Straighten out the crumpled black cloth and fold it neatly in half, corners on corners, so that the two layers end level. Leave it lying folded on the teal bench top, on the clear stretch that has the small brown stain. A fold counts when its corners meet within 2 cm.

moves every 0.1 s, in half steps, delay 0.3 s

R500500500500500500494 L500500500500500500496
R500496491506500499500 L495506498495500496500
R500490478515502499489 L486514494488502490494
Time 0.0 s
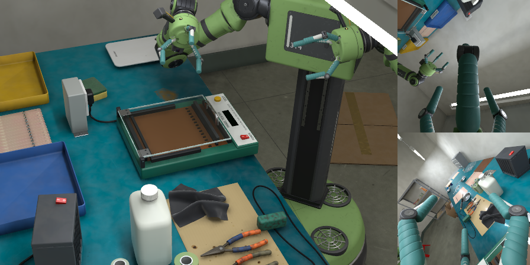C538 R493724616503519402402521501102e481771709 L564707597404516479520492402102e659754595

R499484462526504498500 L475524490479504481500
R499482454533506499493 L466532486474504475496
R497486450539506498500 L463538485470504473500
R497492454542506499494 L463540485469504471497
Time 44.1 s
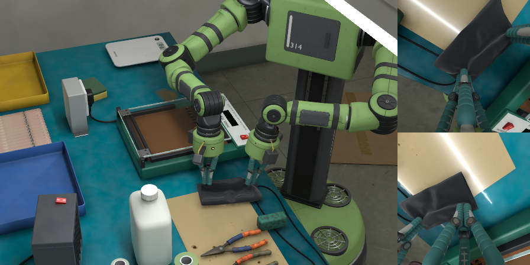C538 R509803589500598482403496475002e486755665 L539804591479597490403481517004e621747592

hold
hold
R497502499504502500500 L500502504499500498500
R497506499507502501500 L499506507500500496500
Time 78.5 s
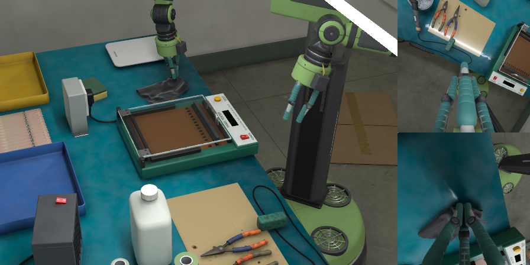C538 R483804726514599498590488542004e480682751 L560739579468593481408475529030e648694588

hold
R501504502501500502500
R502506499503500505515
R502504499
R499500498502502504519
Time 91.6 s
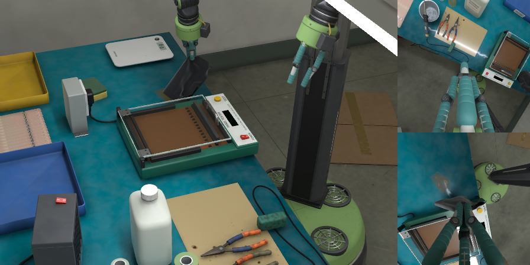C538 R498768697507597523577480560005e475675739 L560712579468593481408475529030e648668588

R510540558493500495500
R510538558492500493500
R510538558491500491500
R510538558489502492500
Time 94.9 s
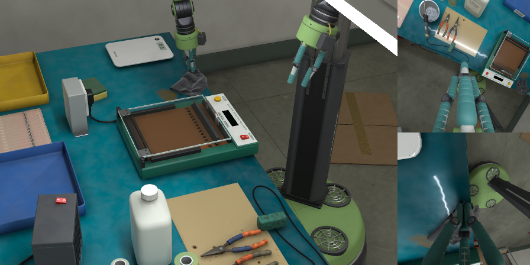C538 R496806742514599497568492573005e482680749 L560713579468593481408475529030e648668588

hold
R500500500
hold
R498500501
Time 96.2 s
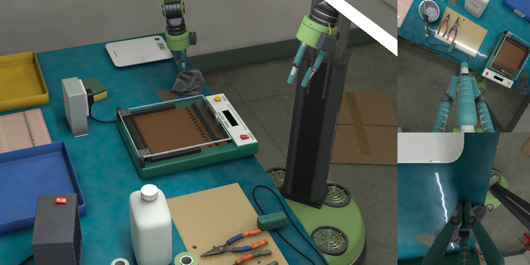C538 R488807742514599499558493581004e477680740 L560713579468593481408475529030e648668588

R470500502500488500500
R471502501500488500500
R472500503500486500500
R473500500500488500500
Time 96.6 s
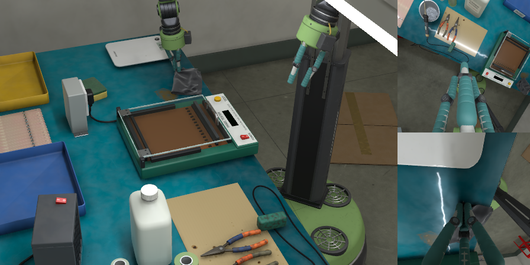C538 R484806742514599499553493585004e474680734 L560713579468593481408475529030e648668588

R482500500502492499500
hold
R498500501500498500500
hold
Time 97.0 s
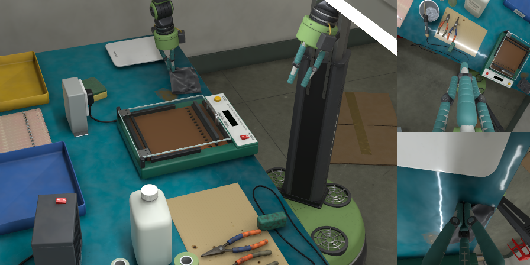C538 R479806742514599500546493589004e473681730 L560713579468593481408475529030e648668588

hold
hold
R494500497499494503500
R488500495498488505500
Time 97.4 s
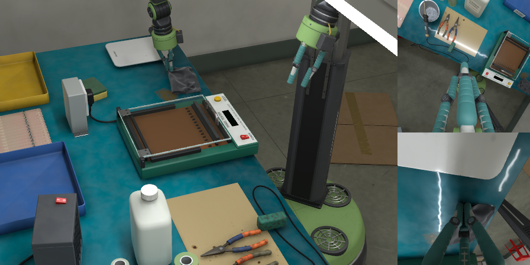C538 R478806743514599500545493589004e473681730 L560713579468593481408475529030e648668588

R485500492497484506500
R485500492495482507500
R484500490495482507500
R482500491495482507500
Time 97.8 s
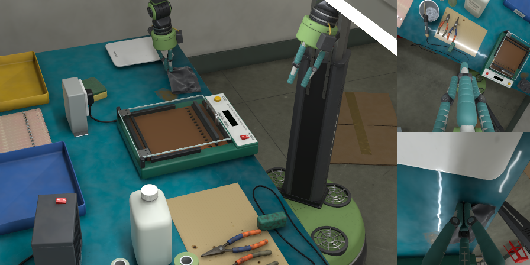C538 R477806742512599501541495591004e473681731 L560713579468593481408475529030e648668588

R482500491495482507500
R480500492495482507500
R482500491495480507500
R482500491495480507500
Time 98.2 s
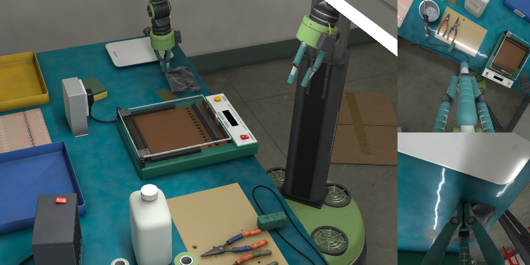C538 R474806740508600498531499595004e474680733 L560713579468593481408475529030e648668588

R484500490495480507500
R482500491495482507500
R481500490495482507500
R481500490495482507500
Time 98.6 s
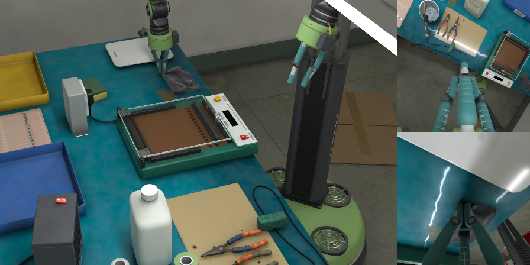C538 R471806739504600496519503598004e475680735 L560713579468593481408475529030e648668588

R483500489495482507500
R484500490495482507500
R485500488495480507500
R485500488497480508500
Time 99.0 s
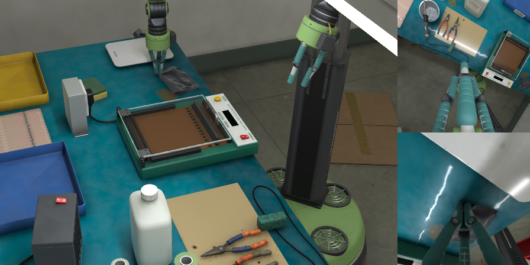C538 R468806737500600493507507600004e475680737 L560713579468593481408475529030e648668588

R484502486499480507500
R485502488500482509500
R485502483500482509500
R488500486500480509500e511504526
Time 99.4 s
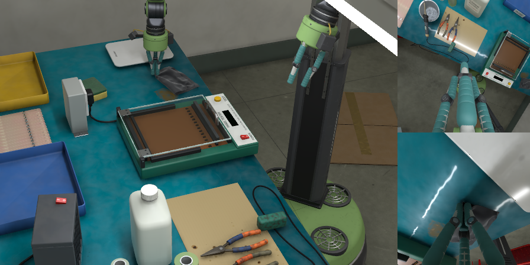C538 R465806735497599490494510599004e476680738 L560713579468593481408475529030e648668588

R488502481499480507500e516506528
R486500487500480509500e518508531
R482500482500480509500e517508525
R480500483500480509500
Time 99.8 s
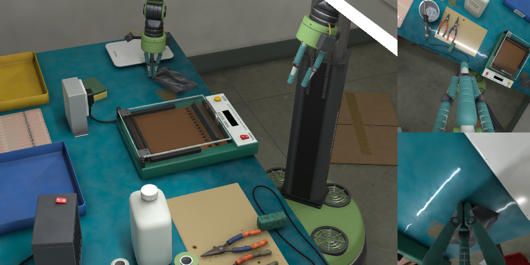C538 R463806732493599490482509598004e478681742 L560713579468593481408475529030e648668588

R484502481500482509500
R484500481500482509500
R489500483500482509500
R486500482500480509500
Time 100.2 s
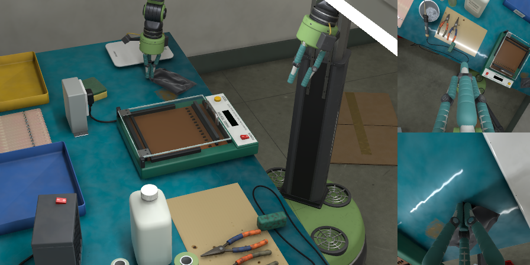C538 R460806730490599489469507595004e480682745 L560712579468593481408475529030e648668588

R489502483502480508500
R488500481504480507500
R489500479505482506500
R491500478505482506500
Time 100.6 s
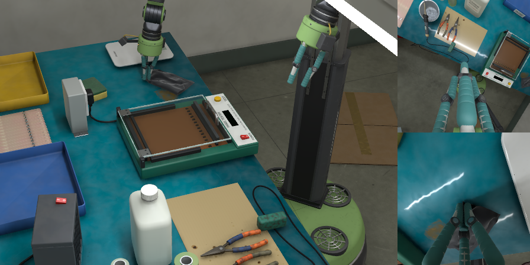C538 R458806727486598488458505591004e482684747 L560713579468593481408475529030e648668588

R492502480505482506500
R492500480505480506500
R493502479505480506500
R493502479505480506500
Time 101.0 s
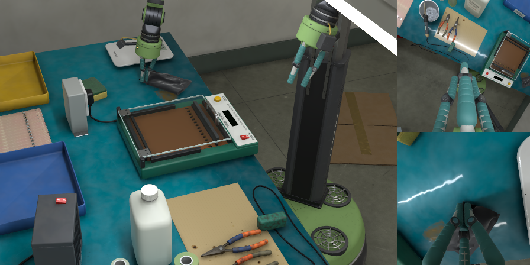C538 R456806723483598490447500585004e482685747 L560713579468593481408475529030e648668588

R493502479505482506500
R491500478505480506500
R493502477505480506500
R493502477505480504500
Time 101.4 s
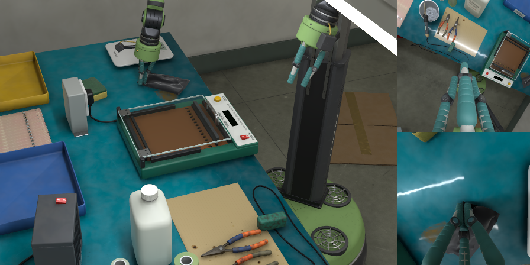C538 R455806719480598491437495578004e482686746 L560713579468593481408475529030e648668588

R494502480505482504500
R494500480503486505500
R496502488504490503500
R496500493501496502500
